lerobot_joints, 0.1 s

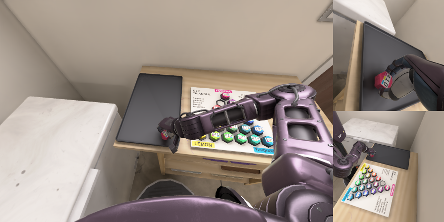R joints 78 42 -111 137 26 -61 70, 356 -24 878, 0 0 -100, 74 67 0, 31, tips 13 19 104, 19 63 105, 5 63 105, -8 34 53, -18 33 48. Torso joints 676. Base. Camera 123 -8 1386, 57 -4 -82, -8 -100 0
{"j1.pos": 77.6, "j2.pos": 42.4, "j3.pos": -110.6, "j4.pos": 137.2, "j5.pos": 26.5, "j6.pos": -61.0, "j7.pos": 70.2, "grip.pos": 39, "thumb_x.pos": 13.0, "thumb_y.pos": 18.7, "thumb_z.pos": 104.2, "index_x.pos": 19.4, "index_y.pos": 62.7, "index_z.pos": 105.1, "middle_x.pos": 5.0, "middle_y.pos": 62.8, "middle_z.pos": 105.0, "ring_x.pos": -7.9, "ring_y.pos": 33.8, "ring_z.pos": 52.6, "little_x.pos": -17.5, "little_y.pos": 33.1, "little_z.pos": 48.3, "t1.pos": 675.6, "forward.pos": 0.0, "left.pos": 0.0, "turn_left.pos": 0.0}

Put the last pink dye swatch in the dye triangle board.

{"j1.pos": 83.2, "j2.pos": 44.6, "j3.pos": -109.4, "j4.pos": 138.1, "j5.pos": 34.1, "j6.pos": -59.2, "j7.pos": 66.4, "grip.pos": 20, "thumb_x.pos": 14.0, "thumb_y.pos": 30.5, "thumb_z.pos": 102.1, "index_x.pos": 19.4, "index_y.pos": 54.7, "index_z.pos": 104.1, "middle_x.pos": 5.0, "middle_y.pos": 56.0, "middle_z.pos": 103.9, "ring_x.pos": -8.0, "ring_y.pos": 33.8, "ring_z.pos": 51.0, "little_x.pos": -17.0, "little_y.pos": 33.1, "little_z.pos": 46.8, "t1.pos": 675.7, "forward.pos": 0.0, "left.pos": 0.0, "turn_left.pos": 0.0}
